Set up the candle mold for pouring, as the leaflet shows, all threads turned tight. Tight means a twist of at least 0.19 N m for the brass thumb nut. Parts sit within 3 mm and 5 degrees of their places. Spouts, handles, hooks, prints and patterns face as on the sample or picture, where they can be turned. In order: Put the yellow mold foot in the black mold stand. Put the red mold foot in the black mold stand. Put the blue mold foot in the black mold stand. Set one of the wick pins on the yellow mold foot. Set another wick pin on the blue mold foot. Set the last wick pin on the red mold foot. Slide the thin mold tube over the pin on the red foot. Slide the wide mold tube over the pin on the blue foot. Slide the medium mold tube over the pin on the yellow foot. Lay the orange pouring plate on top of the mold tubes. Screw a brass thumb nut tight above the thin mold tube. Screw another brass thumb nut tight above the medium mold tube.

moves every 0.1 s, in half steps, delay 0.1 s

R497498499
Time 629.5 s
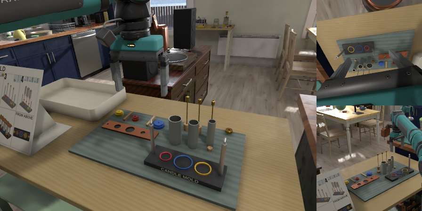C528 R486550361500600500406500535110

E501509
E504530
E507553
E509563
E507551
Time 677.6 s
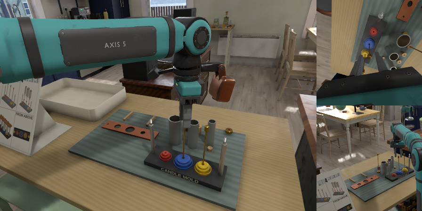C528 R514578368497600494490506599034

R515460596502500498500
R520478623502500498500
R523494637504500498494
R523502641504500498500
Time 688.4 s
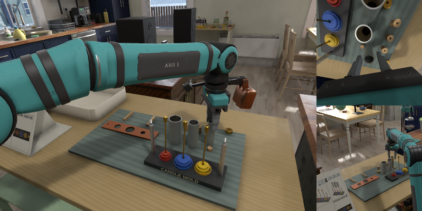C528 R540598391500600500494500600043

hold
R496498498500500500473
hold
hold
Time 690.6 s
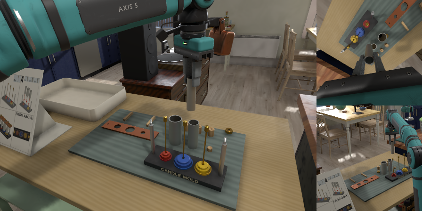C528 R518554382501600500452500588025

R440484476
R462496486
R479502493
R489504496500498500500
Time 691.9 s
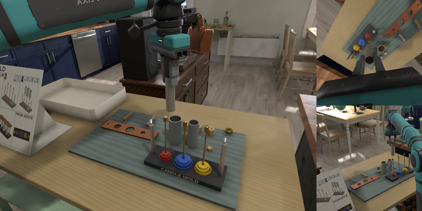C528 R504552376500600500451500587025

R477538492
R490550494
R494562494
R493578492
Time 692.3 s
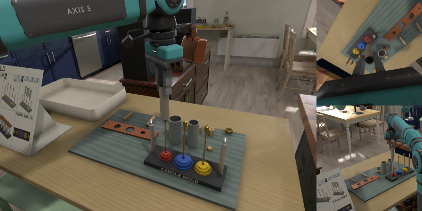C528 R500558375500600501451499587025

R494594490
R494602487
R495602488
R494592490
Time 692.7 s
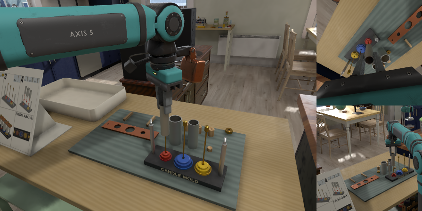C528 R500573374499600501451499587025

R494578494
R495562497
R497548498
R497536498
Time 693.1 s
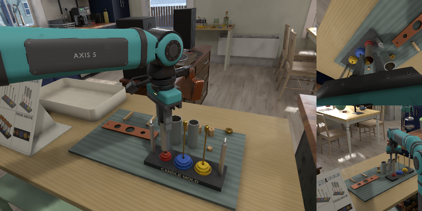C528 R499586373500600501451499587025

R498528499
R498524499
R498520499
R498516499
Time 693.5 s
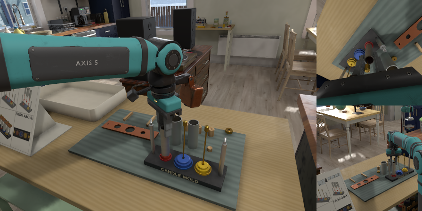C528 R499591373500600501451499587025

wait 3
R497506501
R498504499
R498500499
R498498499500500500513
hold
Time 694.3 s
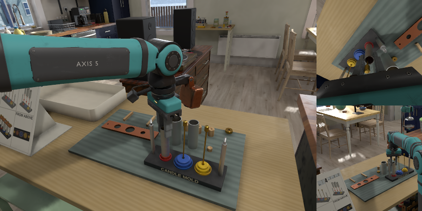C528 R499591373500600501451499587025

hold
hold
R497494498
R498486499
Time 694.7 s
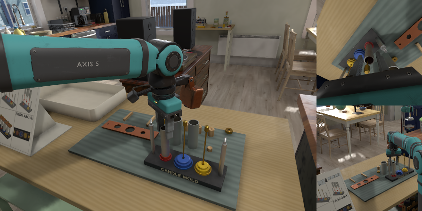C528 R499591373500600500451499587038

R498472499
R497448501
R498426503
R504412518
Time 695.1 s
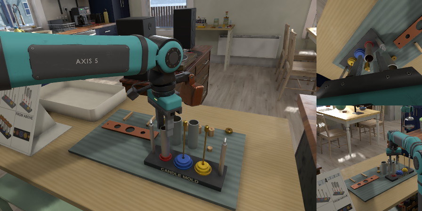C528 R500588373500600501451499587038

R513412537500500500524
R526444568
R537482592
R542524604
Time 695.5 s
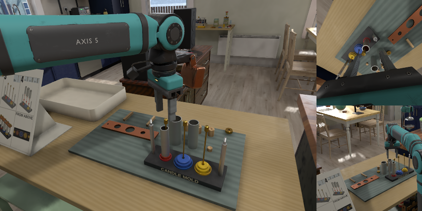C528 R501575377500600501451499587062

R540550603
R531562582
R520564558
R511552534
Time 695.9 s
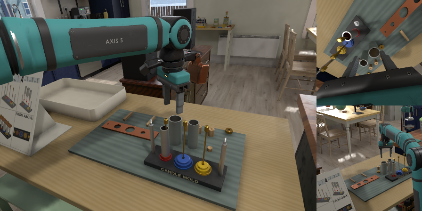C528 R508581393500600500451500587062

R505538516
R502520505
R499510502
hold
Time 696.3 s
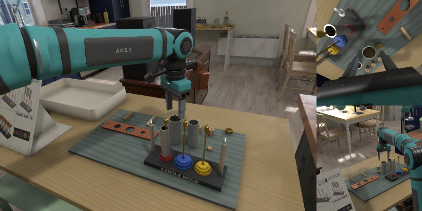C528 R510588398500600500451499587062

hold
hold
hold
R497504498498500499500
R495512497
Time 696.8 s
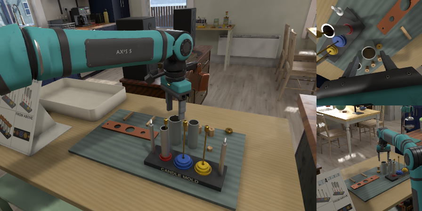C528 R510589398500600501451499587062

R495524497
R495532497
R497534498
R498534499
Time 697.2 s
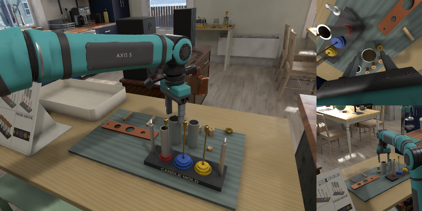C528 R509593398500600500451500587062

R498530499
R498524499
hold
hold
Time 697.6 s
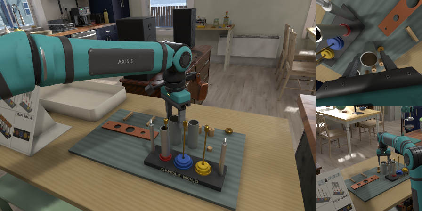C528 R509598398500600500451500587062

hold
R497498498501500498473
hold
hold
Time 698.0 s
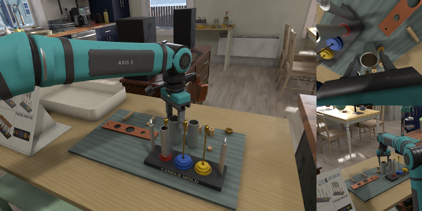C528 R509599398500600500451500587047

hold
R498496499
R498486499
R498472499
R499446493500502500500
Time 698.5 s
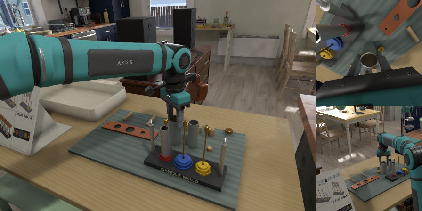C528 R509598398501600500451500587045

R500420484
R502392469
R505374455500502500500
R506364444
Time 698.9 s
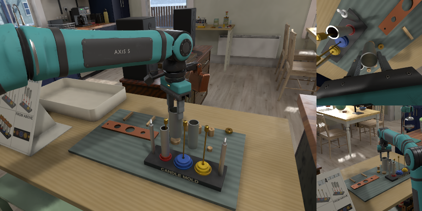C528 R510586395500600500451500587045

R507364438500504500500
R505368437
R505376437
R505392444498502499500
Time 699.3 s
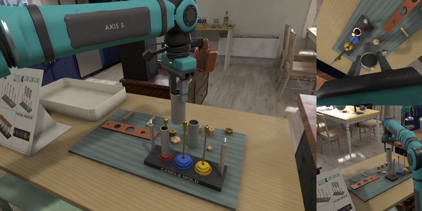C528 R511566386500600500453500588045

R505412453
R504438463
R500460475500502500500
R499478484
